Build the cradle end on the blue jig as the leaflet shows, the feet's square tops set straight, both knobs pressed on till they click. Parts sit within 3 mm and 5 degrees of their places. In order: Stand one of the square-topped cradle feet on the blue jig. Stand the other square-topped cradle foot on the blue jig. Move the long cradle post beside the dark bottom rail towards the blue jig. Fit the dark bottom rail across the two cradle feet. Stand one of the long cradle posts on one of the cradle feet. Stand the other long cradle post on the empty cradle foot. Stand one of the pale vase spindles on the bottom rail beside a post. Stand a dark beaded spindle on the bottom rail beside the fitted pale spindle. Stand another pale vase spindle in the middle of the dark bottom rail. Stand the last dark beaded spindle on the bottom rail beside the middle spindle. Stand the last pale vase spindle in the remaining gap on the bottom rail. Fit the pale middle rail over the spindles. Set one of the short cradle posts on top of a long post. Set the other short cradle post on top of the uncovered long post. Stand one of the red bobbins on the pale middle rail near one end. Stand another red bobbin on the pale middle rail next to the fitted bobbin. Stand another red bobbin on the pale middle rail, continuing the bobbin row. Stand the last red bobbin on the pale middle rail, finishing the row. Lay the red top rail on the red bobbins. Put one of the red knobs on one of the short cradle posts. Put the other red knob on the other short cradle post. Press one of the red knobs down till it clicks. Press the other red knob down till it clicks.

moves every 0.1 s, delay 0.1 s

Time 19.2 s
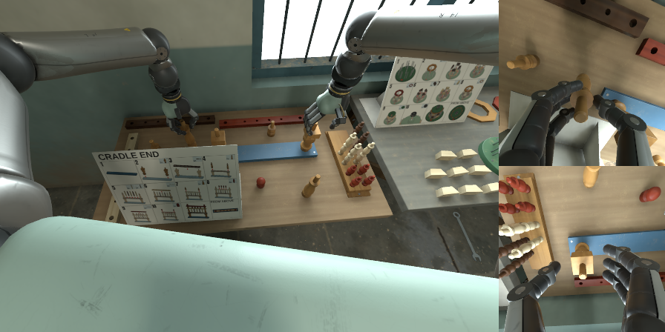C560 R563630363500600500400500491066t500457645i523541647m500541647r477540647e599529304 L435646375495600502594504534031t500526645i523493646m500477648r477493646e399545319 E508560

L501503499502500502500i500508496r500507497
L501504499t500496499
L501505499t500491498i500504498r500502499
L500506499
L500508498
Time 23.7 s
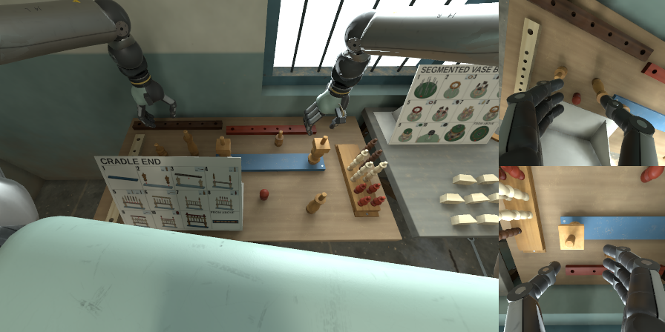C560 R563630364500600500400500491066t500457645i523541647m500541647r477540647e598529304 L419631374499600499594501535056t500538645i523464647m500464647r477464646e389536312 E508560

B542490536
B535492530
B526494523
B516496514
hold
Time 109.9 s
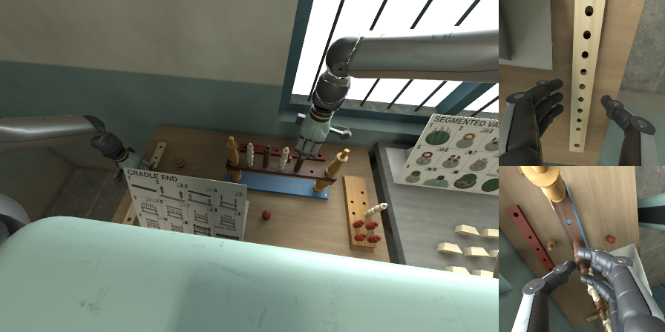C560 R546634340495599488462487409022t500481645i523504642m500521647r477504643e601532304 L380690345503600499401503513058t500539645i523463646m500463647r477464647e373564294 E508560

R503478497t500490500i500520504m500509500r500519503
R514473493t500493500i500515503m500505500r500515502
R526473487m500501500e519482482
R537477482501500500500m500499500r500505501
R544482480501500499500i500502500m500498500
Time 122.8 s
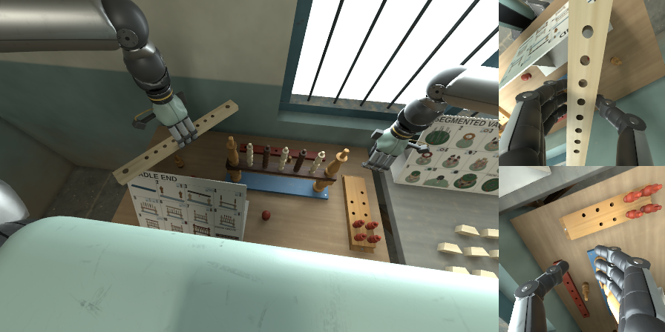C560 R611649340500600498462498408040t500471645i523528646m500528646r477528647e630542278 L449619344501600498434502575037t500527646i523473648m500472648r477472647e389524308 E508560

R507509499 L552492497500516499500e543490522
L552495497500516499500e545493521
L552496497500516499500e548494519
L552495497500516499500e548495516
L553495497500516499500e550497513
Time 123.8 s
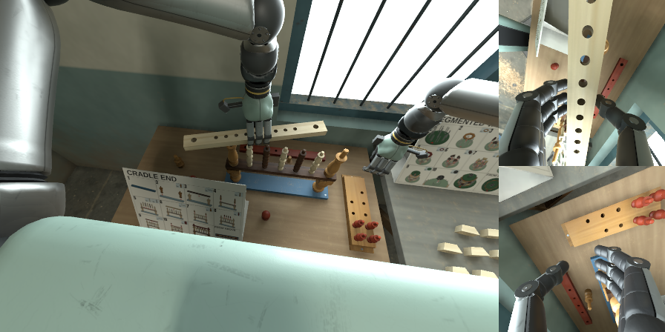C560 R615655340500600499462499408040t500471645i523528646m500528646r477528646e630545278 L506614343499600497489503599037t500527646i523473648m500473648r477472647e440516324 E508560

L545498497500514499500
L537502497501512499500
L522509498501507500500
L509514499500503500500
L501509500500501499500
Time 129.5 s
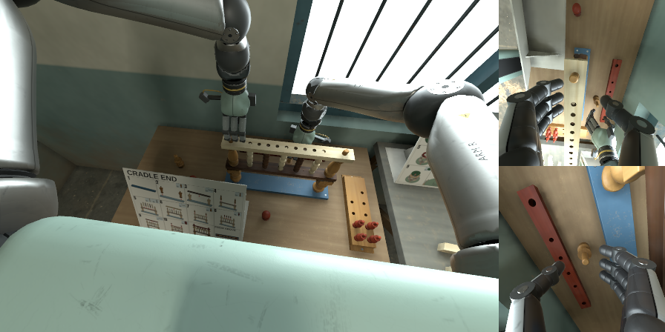C560 R550673366500600496462496408053t500464645i523535646m500535646r477535646e581563312 L486618351499600496513504599057t500538645i523464647m500464647r477464646e426516323 E508560

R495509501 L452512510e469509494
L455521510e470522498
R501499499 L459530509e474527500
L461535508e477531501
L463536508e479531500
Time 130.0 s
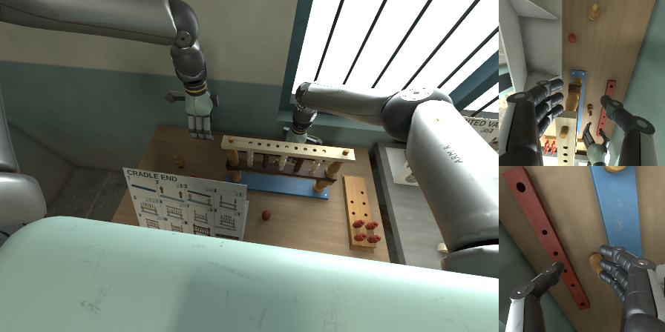C560 R546677367500600496462497408053t500464645i523535646m500535646r477535646e576566313 L461627357499600496513505599057t500538645i523464647m500464647r477464646e408522319 E508560

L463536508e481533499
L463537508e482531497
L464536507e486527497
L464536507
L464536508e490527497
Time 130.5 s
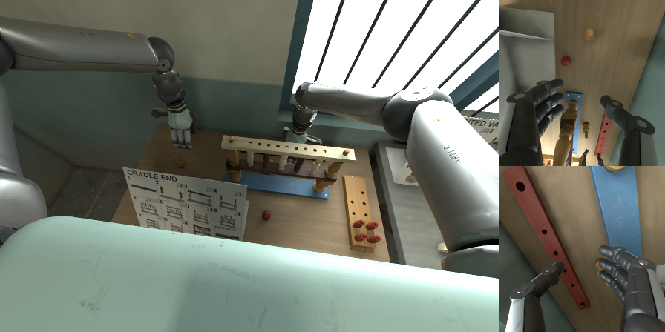C560 R546677367500600496462497408053t500464645i523535646m500535646r477535646e576566313 L440647362499600495513505599057t500538645i523464647m500464647r477464646e398539318 E508560

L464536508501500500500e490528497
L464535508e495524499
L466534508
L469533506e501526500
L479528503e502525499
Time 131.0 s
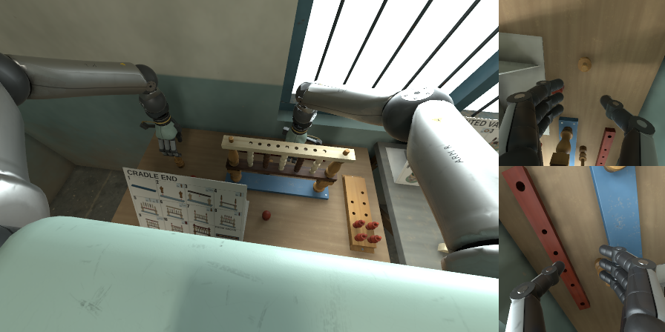C560 R547677367500600496462497408053t500464645i523535646m500535646r477535646e576566313 L421667366499600495513505599057t500538645i523464647m500464647r477464646e394551316 E508560

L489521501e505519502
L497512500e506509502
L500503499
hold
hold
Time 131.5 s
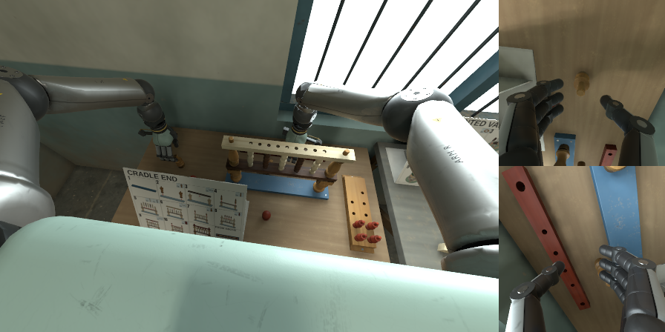C560 R547677367500600496462497408053t500464645i523535646m500535646r477535646e576566313 L414678368499600495513505599057t500538645i523464647m500464647r477464646e394559316 E508560

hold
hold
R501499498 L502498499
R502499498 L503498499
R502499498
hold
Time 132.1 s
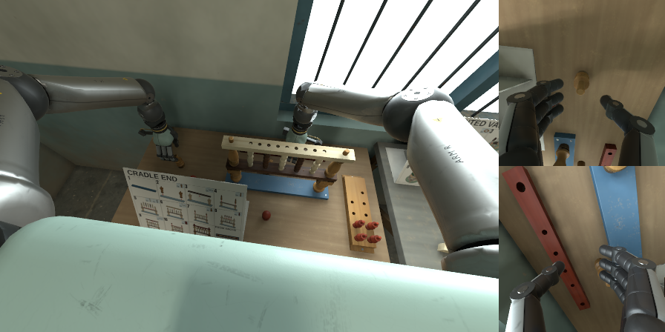C560 R547677367500600496462497408053t500464645i523535646m500535646r477535646e576566313 L415677368499600496513504599057t500538645i523464647m500464647r477464646e394559316 E508560

hold
R497499499500496501500 L500509498t500499500i500501500m500501500r500501500
R494498500500492501500 L500519497501500500500t500496500i500502500m500502500r500502500
R492498501501488501500 L500525497t500499500i500501500m500501500r500501500
R489498503501485501500 L501525498t500495500i500502500m500502500r500502500
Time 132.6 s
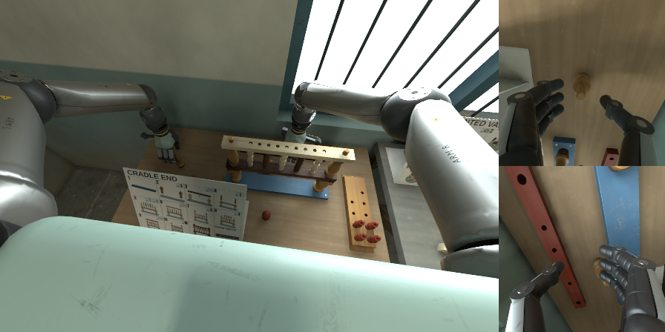C560 R545677368499600496469496405053t500464645i523535646m500535646r477535646e575566313 L414683367499600496513504599055t500537645i523465647m500464647r477464646e395562316 E508560

R488498504501483502500 L501524498t500501500i500501500m500501500r500501500
R489497506501482502500 L501520498t500501500
R490497507501482502500 L501511499t500501500
R489497507500482501500 Lt500501500
R489498507500483501500
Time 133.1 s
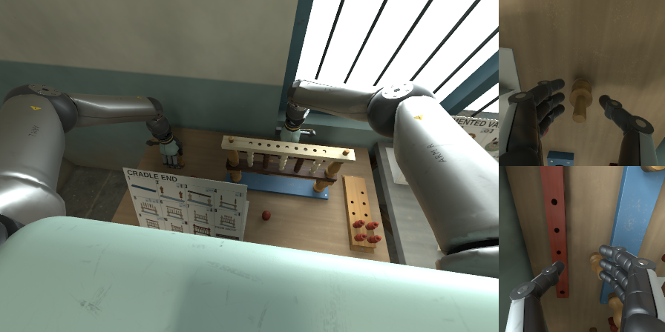C560 R539676372497600497501497400053t500464645i523535646m500535646r477535646e569565314 L414693367499600496513504599053t500536645i523465647m500465647r477465647e400569317 E508560

R489498506501482502500
R490498505501482502500e478509500
R490498505500482502500e474510498
R488498503500483502500e474508498
R488496502500483502500e478505498
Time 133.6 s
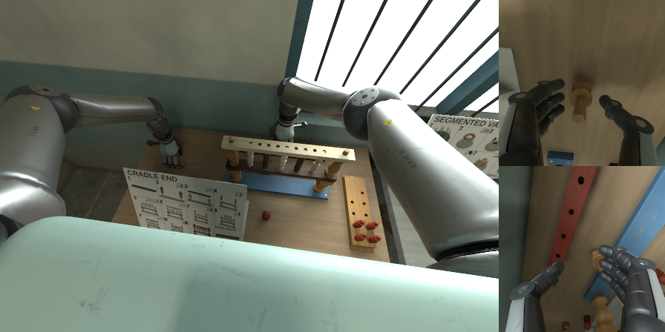C560 R532676376495600495534497406053t500464645i523535646m500535646r477535646e557567314 L415693367499600496513504599053t500536645i523465647m500465647r477465647e400569317 E508560

R489497497500483502500e485502499
R490498492500482502500e492502499
R493497489500482502500e498500500
R495498486500483501500e502499501
R497497485500483501500e505498502
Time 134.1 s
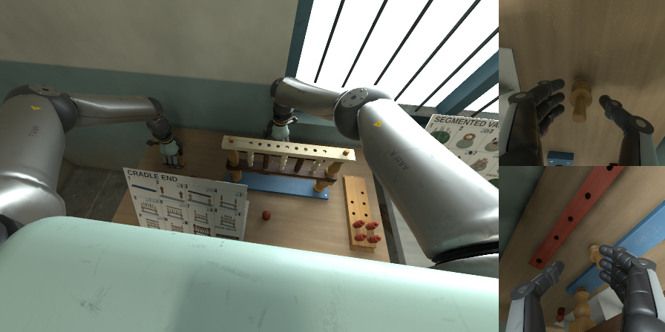C560 R526675374494600493563499422053t500464645i523535646m500535646r477535646e553567314 L415693367499600496513504599053t500536645i523465647m500465647r477465647e400569317 E508560

R497497484499482502500e505499501
R498497484499482502500e505499501
R499498484499483501500
R500499485499484501500
R500500486499485501500
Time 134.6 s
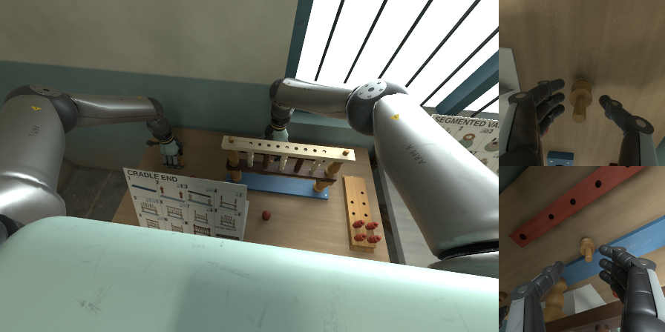C560 R525674366495599490585499447053t500464645i523535646m500535646r477535646e558564315 L415693367499600496513504599053t500536645i523465647m500465647r477465647e400569317 E508560

R500505489499488501500
R500510491499492501500e494513498
R500507495e494514499
R501502497500499500500
hold
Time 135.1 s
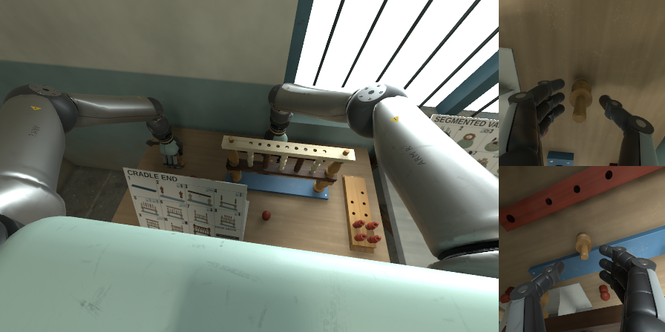C560 R524677363495599487592500461053t500464645i523535646m500535646r477535646e559565314 L415693367499600496513504599053t500536645i523465647m500465647r477465647e400569317 E508560

L500498498
Lt500490500i500507500m500507500r500506500
Li500504501m500504501r500504501
Li500504501m500504501r500504501
Li500505501m500505501r500504501
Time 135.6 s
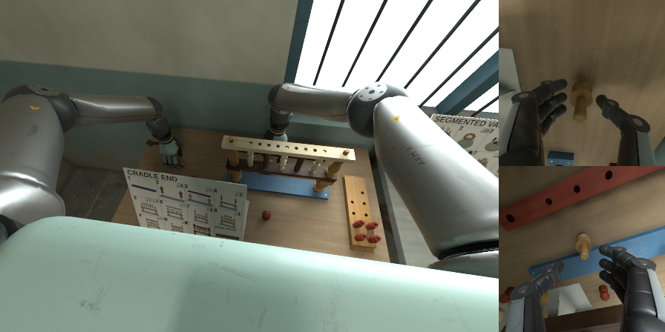C560 R524677362495599487592500461053t500464645i523535646m500535646r477535646e559565314 L414693367499600496513504599043t500530645i523469647m500469647r477469647e399569317 E508560

Li500506500m500506500r500505500
Li500506500m500506500r500506500
Lt500499500i500506500m500506500r500506500
Li500506500m500506500r500506500
Li500506500m500507500r500506500
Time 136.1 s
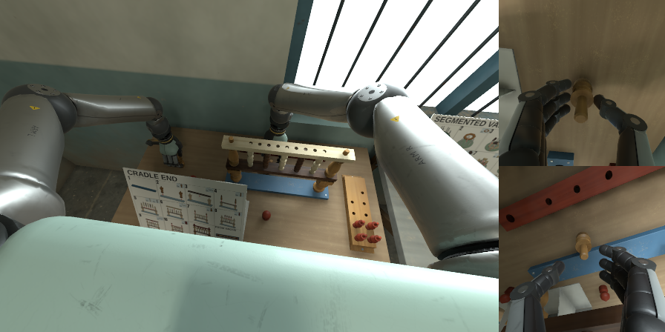C560 R524677362495599487592500461053t500464645i523535646m500535646r477535646e559565314 L414693367499600496513504599034t500527645i523477648m500476648r477476647e400569317 E508560

Lt500498500i500507499m500507499r500506500
Lt500497499i500507498r500507499
Lt500495499i500507499r500507499
Lt500494499i500506499r500507499
R501501498 L501497499t500493498i500506499r500507499
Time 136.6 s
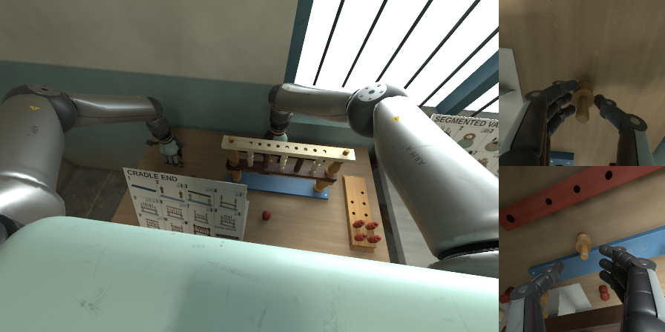C560 R524677362495599487592500461053t500464645i523535646m500535646r477535646e559565314 L414693367499600496513504599032t500527645i523486646m500478648r477485647e400569317 E508560

R502509497 L502487499
R503519496500499500500 L504475498
R502524497 L512465496
R501526498e477531490 L520460493
R501524498 L527457491
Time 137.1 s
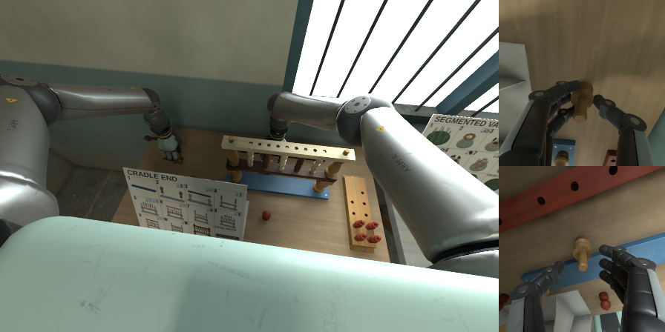C560 R525686362495599487593499462053t500464645i523535646m500535646r477535646e556571313 L418682366499600497513503599031t500526645i523490646m500477648r477490646e396563316 E508560

R502521497 L530457489
R501511498 L532457489e502478504
L532458489e505477505
L532459490
L532459490
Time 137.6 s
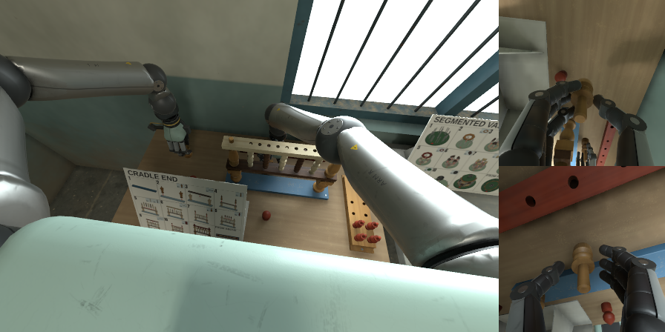C560 R525694362495599487593499462053t500464645i523535646m500535646r477535646e548581309 L434660362499600497513503599031t500526645i523490646m500477648r477490646e393551316 E508560

L531459489
L532458489
L532458489e517474507
L532457490e520469507
L532457490e522465505
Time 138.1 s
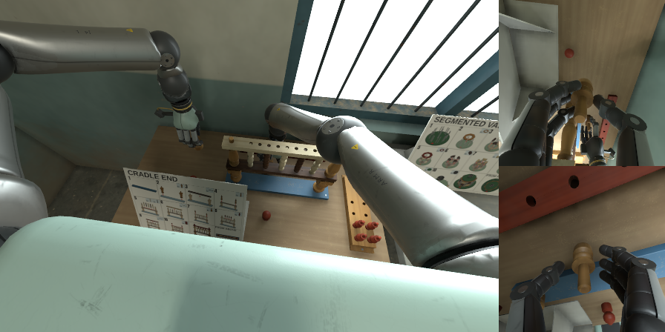C560 R525693362495599487593499462053t500464645i523535646m500535646r477535646e548580309 L451638357499600497513503599031t500526645i523490646m500477648r477490646e397539317 E508560

L532458489e522468504
L531459489e524469503
L531459489499500500500e525468501
L534461488e528468500
L537465487e531470499
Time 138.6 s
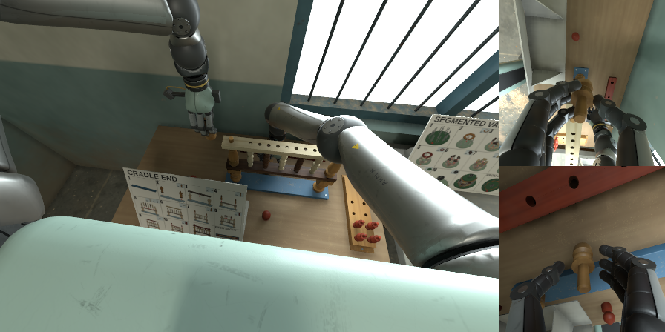C560 R525693362495599487593499462053t500464645i523535646m500535646r477535646e548580309 L468615352499600497513503599031t500526645i523490646m500477648r477490646e408521318 E508560

L537474487e530479501
L533483489
L522498492
L511510495
L504510497
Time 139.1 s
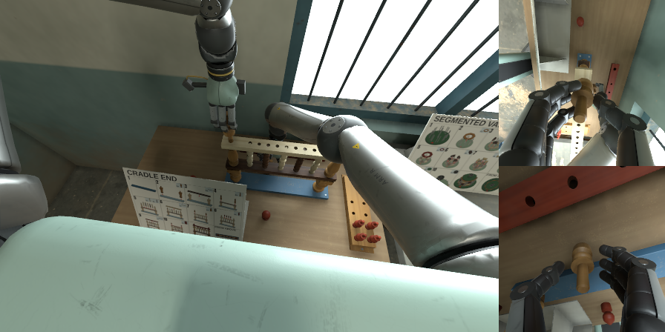C560 R524693362495599487593500462053t500464645i523535646m500535646r477535646e547580310 L483607347499600497513504599031t500526645i523490646m500477648r477490646e420511319 E508560

L501503499500500500500
hold
hold
hold
hold
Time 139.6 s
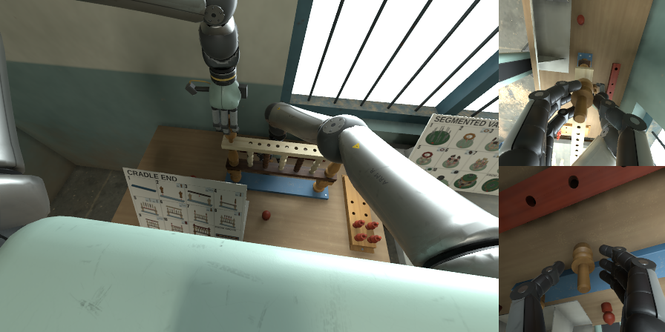C560 R525693362495599487593499462053t500464645i523535646m500535646r477535646e548580310 L484609347499600496513504599031t500526645i523490646m500477648r477490646e421513320 E508560

hold
R501498497
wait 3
Rt500510500m500496501
hold
Rm500496501
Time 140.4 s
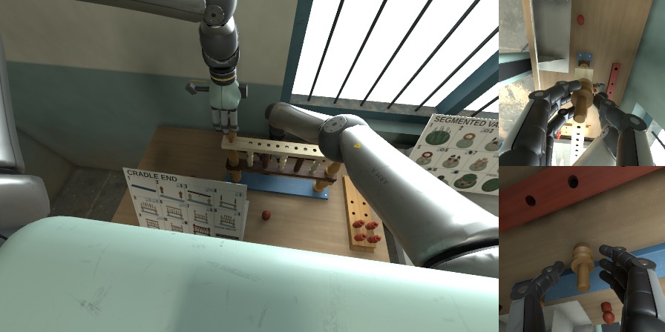C560 R525693362495599487593499462052t500465645i523535646m500534647r477535646e548580310 L484609347499600496513504599031t500526645i523490646m500477648r477490646e421513320 E508560

Rm500495501
Rm500494500
Rm500494500
Rm500493500
Rm500494500
